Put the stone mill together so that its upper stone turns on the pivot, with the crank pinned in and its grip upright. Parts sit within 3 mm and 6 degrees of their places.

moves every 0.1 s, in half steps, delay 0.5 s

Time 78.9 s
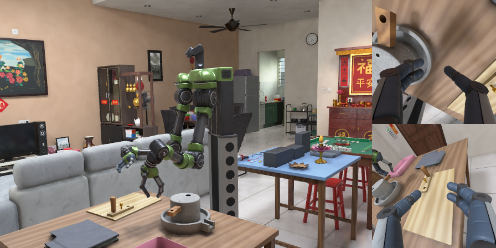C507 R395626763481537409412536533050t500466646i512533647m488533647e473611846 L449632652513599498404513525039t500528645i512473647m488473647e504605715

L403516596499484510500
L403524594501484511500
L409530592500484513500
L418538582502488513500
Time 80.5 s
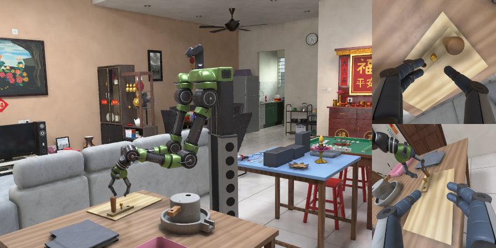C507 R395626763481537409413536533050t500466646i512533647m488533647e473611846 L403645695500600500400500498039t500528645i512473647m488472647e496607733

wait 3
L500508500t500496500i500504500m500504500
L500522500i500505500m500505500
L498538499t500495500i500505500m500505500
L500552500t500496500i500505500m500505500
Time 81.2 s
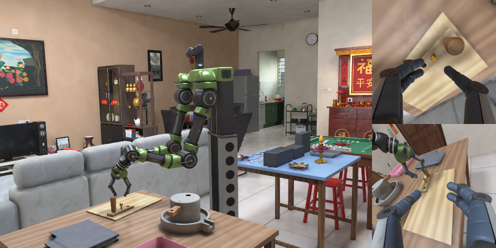C507 R395626763481537409412536533050t500466646i512533647m488533647e473611846 L403645695500600500400500498039t500528645i512473647m488472647e496607732

L500552500t500496500i500505500m500505500
L502548501t500496500i500505500m500505500
L502534501t500496500i500505500m500505500
L502524501t500496500i500505500m500505500
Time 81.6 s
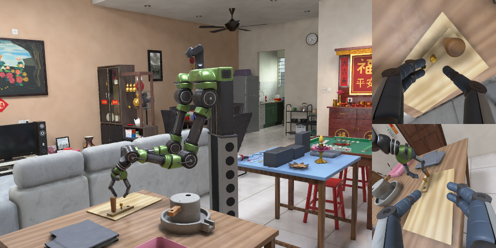C507 R395626763481537409412536533050t500466646i512533647m488533647e473611846 L402648695500600500400500498031t500525645i512477647m488477647e497607733

Lt500496500i500505500m500505500
Lt500496500i500505500m500505500
Lt500496500i500505500m500505500
Lt500496500i500505500m500505500
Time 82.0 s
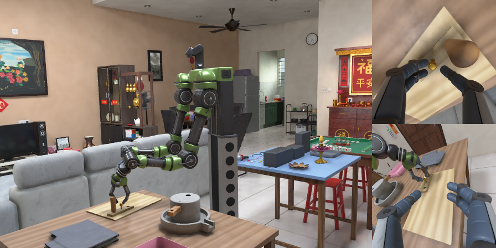C507 R395626763481537409413536533050t500466646i512533647m488533647e473611846 L402657695500600500400500498020t500520645i512483647m488482647e497608733

Lt500499500i500501500m500501500
Lt500495498i500504498m500504498
Lt500490495i500507496m500508496
Lt500487494i500510495m500510495
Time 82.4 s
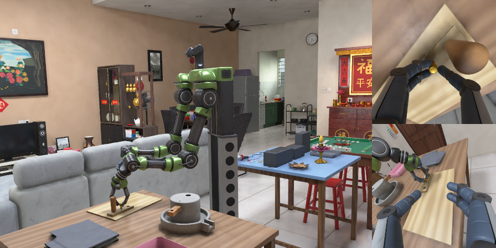C507 R395626763481537409412536533050t500466646i512533647m488533647e473611846 L402658695500600500400500498011t500515645i512488647m488488647e498608733

L502494501
L502488501m500510496
L502474501
L504460499500498500500
L513440492500496500500
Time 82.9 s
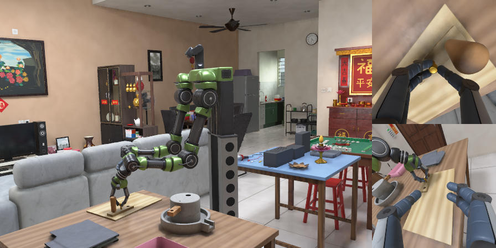C507 R395626763481537409413536533050t500466646i512533647m488533647e473611846 L402658695500600500400500498007t500513645i512489646m488489647e498608733

L528426484500494500500
L550414470500492500500
L569412456500490500500
L588418443500488500500
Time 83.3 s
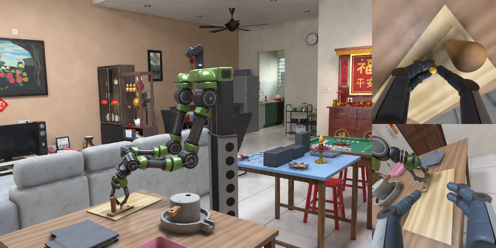C507 R395626763481537409412536533050t500466646i512533647m488533647e473611846 L402656695500600500400500498007t500513644i512490646m488489646e497608733

L602428435500486500500
L610438429500486500500
L616446424501486498500
L618456423501488498500
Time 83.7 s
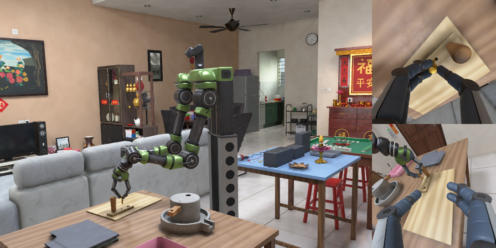C507 R395626763481537409412536533050t500466646i512533647m488533647e473611846 L408643691500600500400500494007t500513644i512490646m488489646e500608732

L618460423501488498500
L619466421500486500500
L621468422500486500500
L621474422501486498500
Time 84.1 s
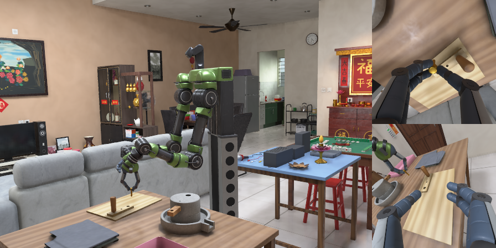C507 R395626763481537409412536532050t500466646i512533647m488533647e473611846 L425631680499600500401499486007t500513644i512490646m488489646e506610731

L622476423499486497500
L621482422499486497500
L621488422498488499500
L612496429500488500500
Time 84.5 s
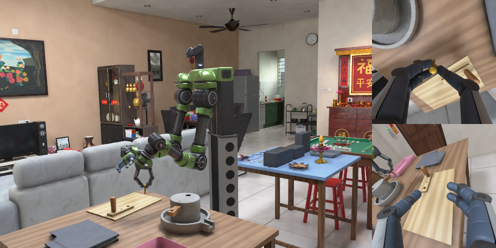C507 R395626763481537409412536533050t500466646i512533647m488533647e473611846 L445624666499600500402499478007t500513644i512490646m488489646e512610728

L598502438500490500500
L572506454501492498500
L548506470499494497500
L526504485
